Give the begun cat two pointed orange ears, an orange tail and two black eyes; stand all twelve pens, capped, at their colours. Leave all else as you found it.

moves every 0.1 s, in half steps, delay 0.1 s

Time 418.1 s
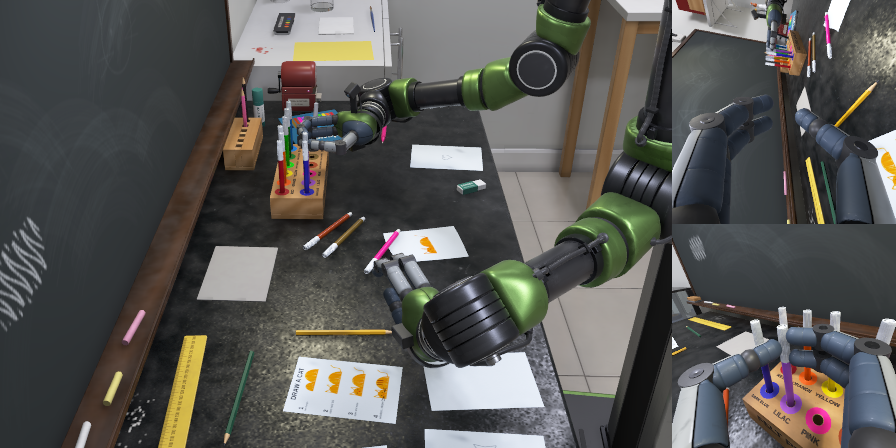C533 R481655554417501444444500583005t500489630i512511630m488511630e587620562 L513651444467515593512599489021t500520646i512481647m488482646e595622450

Rt500495500i500505500m500505500
Rt500493500i500506500m500505500
hold
hold
hold
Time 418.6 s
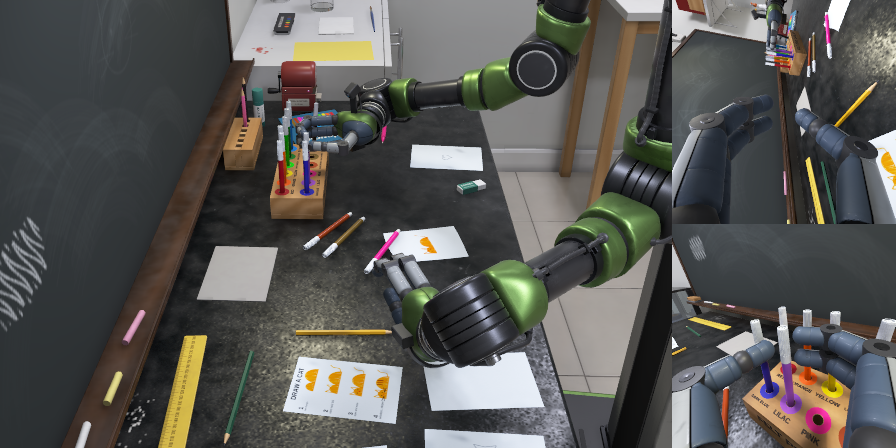C533 R481655554417501444444500583018t500482630i512517630m488517630e587620562 L513651444467515593512599489021t500520646i512481647m488482646e595622450

hold
hold
R503494500 L503496500
R503484500e500486500 L503484500e500486500
R503474500e500474500 L503474500e500474500
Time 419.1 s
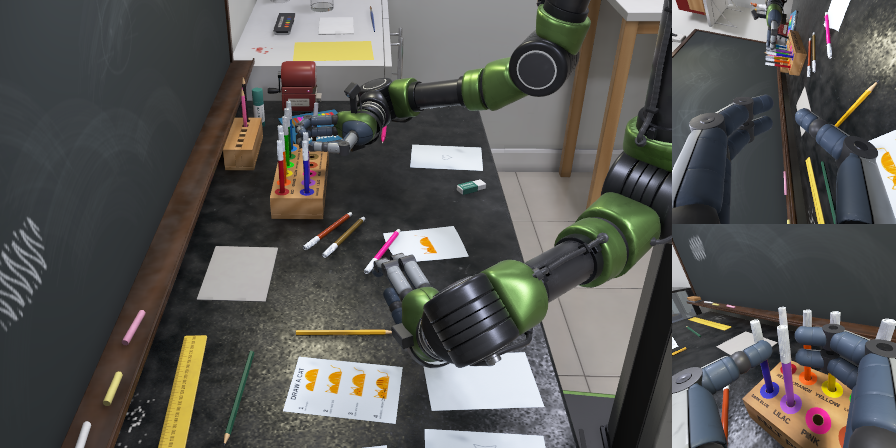C533 R481655554417501444444500583020t500481630i512518630m488518630e587620562 L513651444467515593512599489021t500520646i512481647m488482646e595622450

R502474501e497470500 L502474501e500472500
L502486501
hold
hold
hold
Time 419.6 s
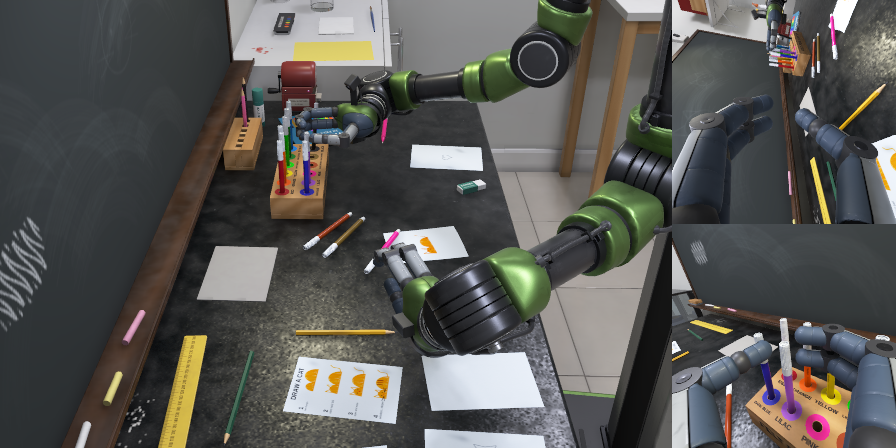C533 R481651554417501444444500583020t500481630i512518630m488518630e587616562 L513647444467515593512599489021t500520646i512481647m488482646e595618450

hold
R503494500
R506478499501500498500
R514464498504500495500
R541476495511502485500
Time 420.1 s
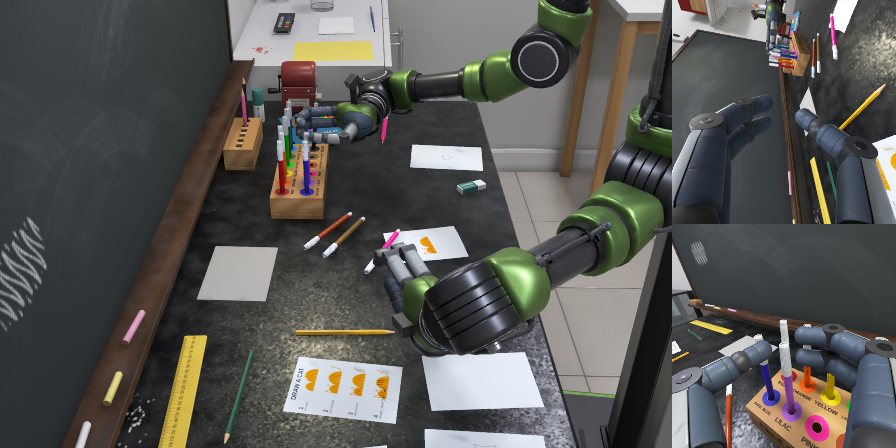C533 R481650554417501444444500583020t500481630i512518630m488518630e587616562 L513647444467515593512599489021t500520646i512481647m488482646e595618450

R573498489519502471500
R595524478527500460500
R602538466533496452500
R590544445535490449500
R575544428536482447500
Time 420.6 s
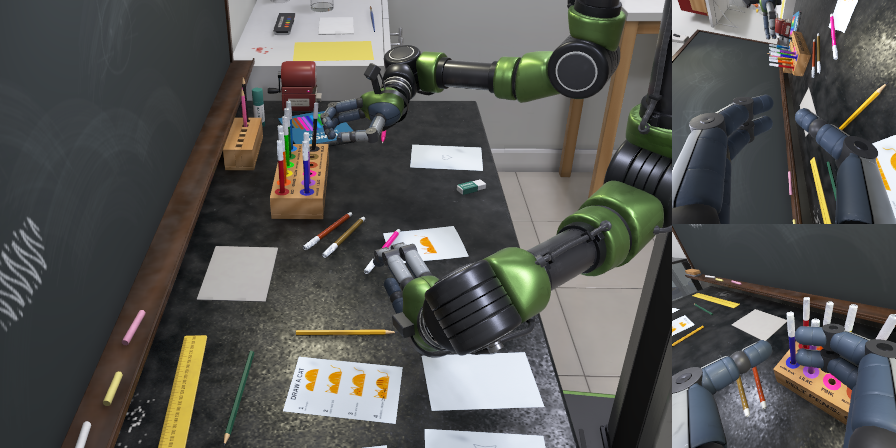C533 R496651551420528446444500583020t500481630i512518630m488518630e603618553 L513647444467515593512599489021t500520646i512481647m488482646e595618450

R560544425538480448500
R554546430539480450500
R544546430542480454500
R533544425544478458500
R518542411546474462500
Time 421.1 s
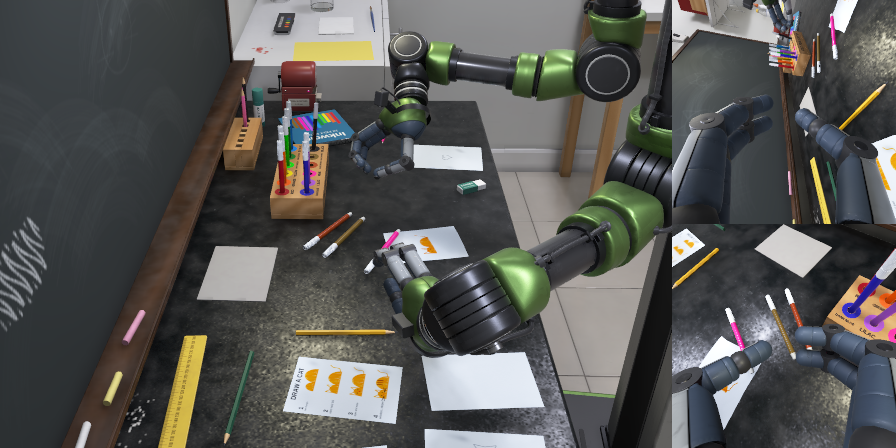C533 R510663535447570452434501575020t500481630i512518630m488518630e611618551 L513647444467515593512599489021t500520646i512481647m488482646e595618450

R505542399547470463500
R493542388548470465500
R486540383548470468500
R484538394545474473500
R485536412538478476500
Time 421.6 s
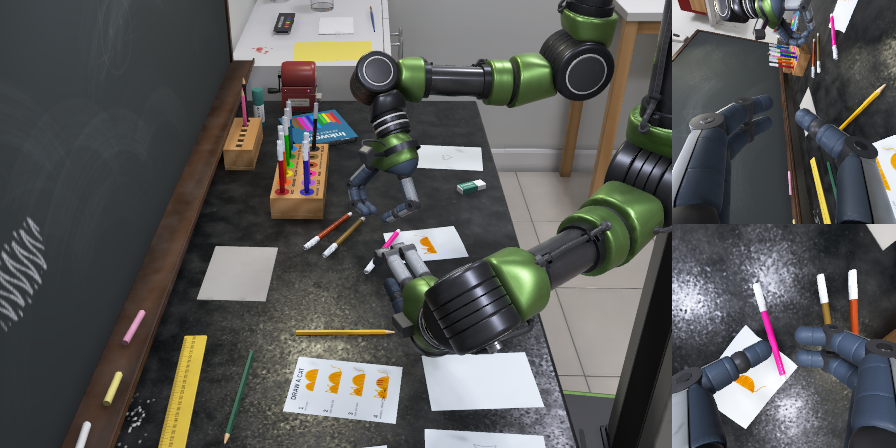C533 R512673514478595476419497559020t500481630i512518630m488518630e595618551 L513647444467515593512599489021t500520646i512481647m488482646e595618450

R490538446524484481500 L503498500
R496536472513488485500
R500524493
R500510500501498496500
hold
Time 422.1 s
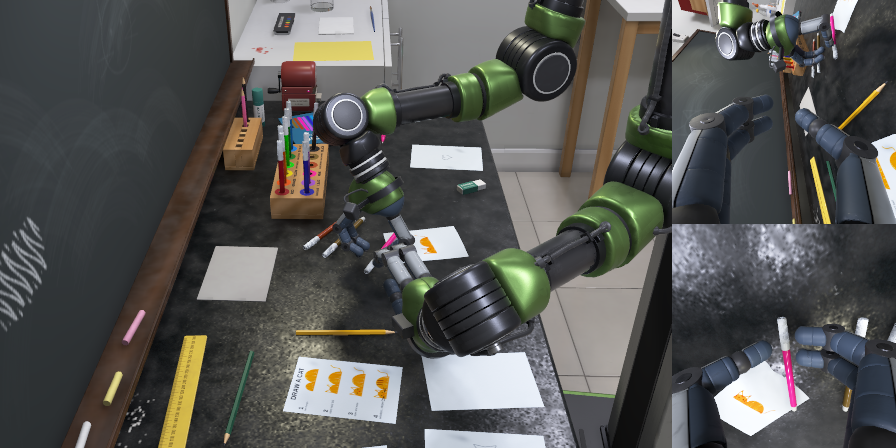C533 R510681502494600493412498547020t500481630i512518630m488518630e578614543 L513647444467515593513599489021t500520646i512481647m488482646e595618450

R502500501500500500500
hold
hold
R502502501501498496500
R499506502501496488500
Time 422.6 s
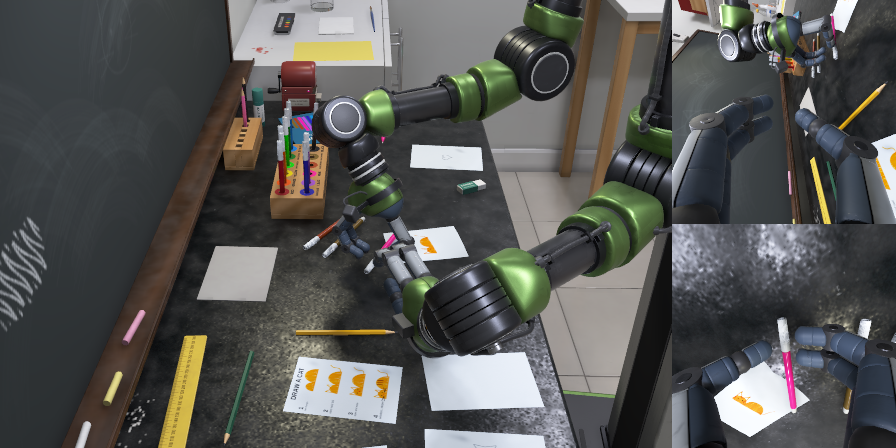C533 R510682502495600493412499547020t500481630i512518630m488518630e577614543 L513647444467515593512599489021t500520646i512481647m488482646e595618450

R499508502502496484500
R499512502503496482500
R500518500503498485500
R502524501504498488500
R502522501
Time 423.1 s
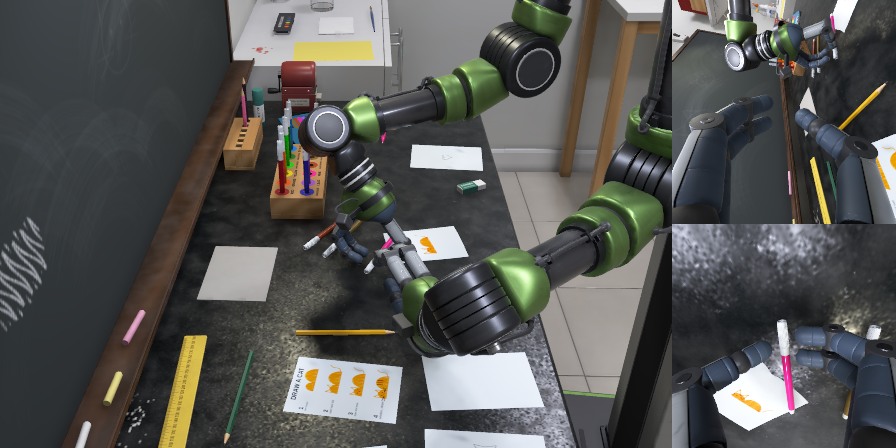C533 R509684502506600495411507545020t500481630i512518630m488518630e570611541 L513647444467515593512599489021t500520646i512481647m488482646e595618450

R502514501
hold
Rm500501501
hold
Ri500501502
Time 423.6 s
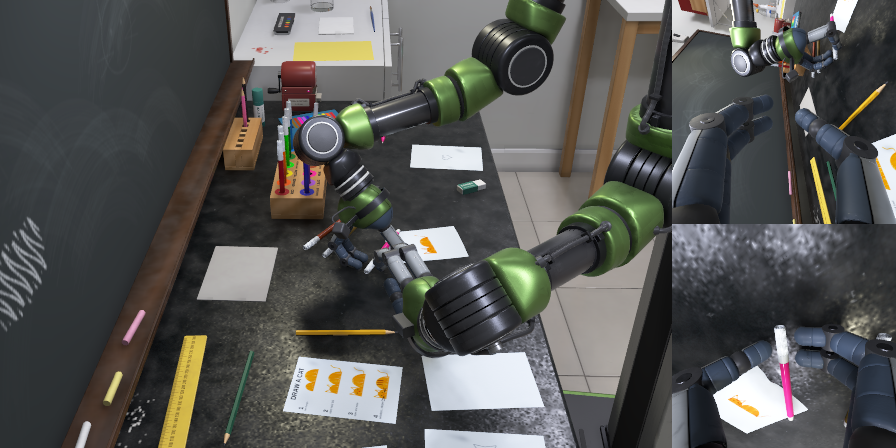C533 R509687502508600496411509545020t500481630i512517630m488517630e567610540 L513647444467515593512599489021t500520646i512481647m488482646e595618450

Rm500502502
Rt500505500i500497502m500497502
Ri500496501m500496501
Rt500505500i500496501m500496501
R504506501t500506499i500495500m500495500
Rt500505500i500496501m500496501
Rt500505500i500496501m500496501
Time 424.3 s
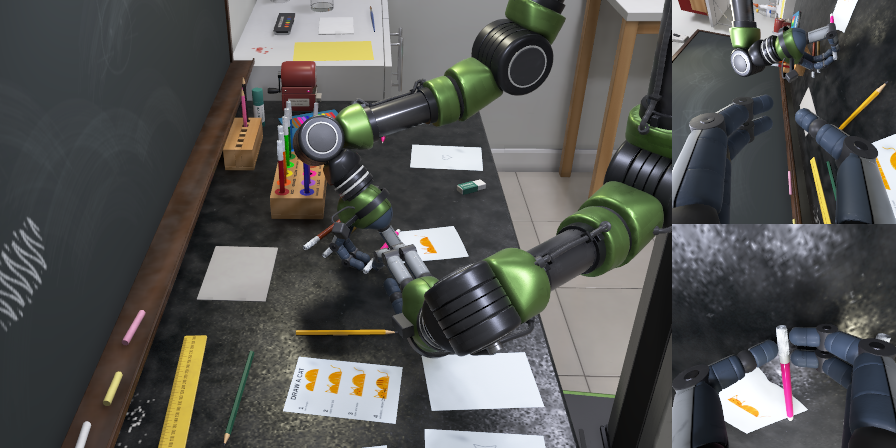C533 R509687502508600496411509545008t500487629i512512630m488512630e567610540 L513647444467515593512599489021t500520646i512481647m488482646e595618450

Rt500499500i500499501m500501501
Rt500501498i500500499m500499499
Rt500503498i500499499m500498499
Rm500499499
Rm500499500
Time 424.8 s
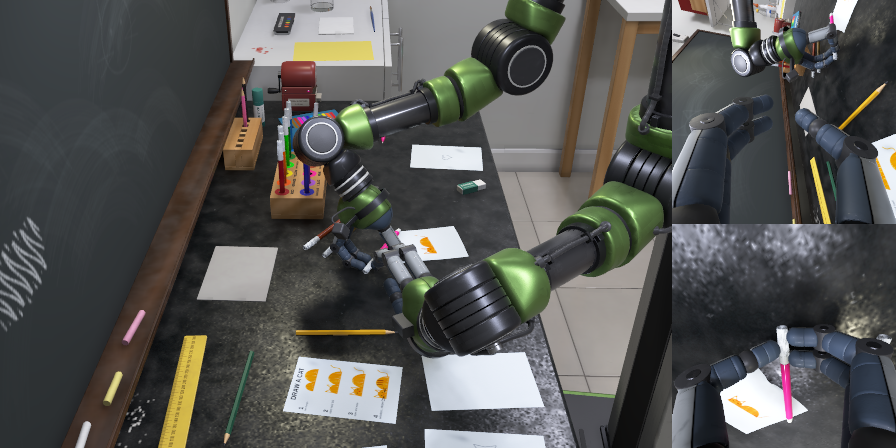C533 R509687502509600496411509545005t500488629i512511629m488511629e567610540 L513647444467515593512599489021t500520646i512481647m488482646e595618450

hold
hold
R503494502498502503500
R503480502497504508500
R505456504493510517500
R504432505488516523500i500498499m500497499
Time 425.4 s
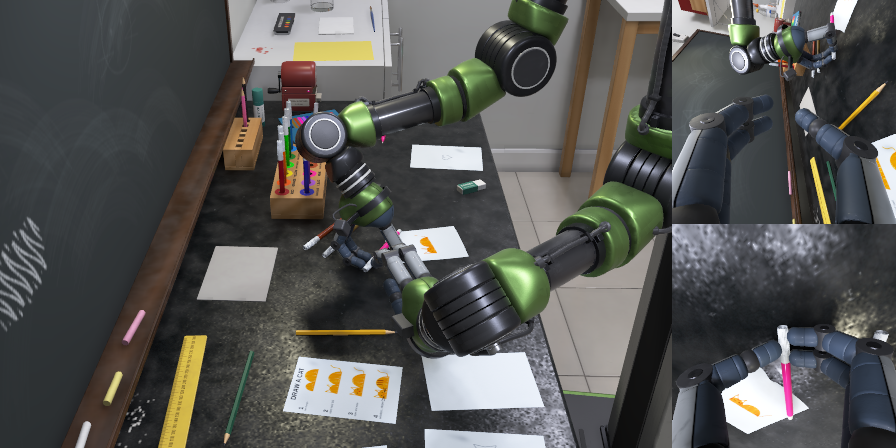C533 R509685502506600495411508546005t500489629i512511630m488511630e569611541 L513647444467515593513599489021t500520646i512481647m488482646e595618450

R504410515479522532500
R499400532472524539500i500497499
R489410559459524539500
R479426586450522538500
R471440603444520536500t500502499
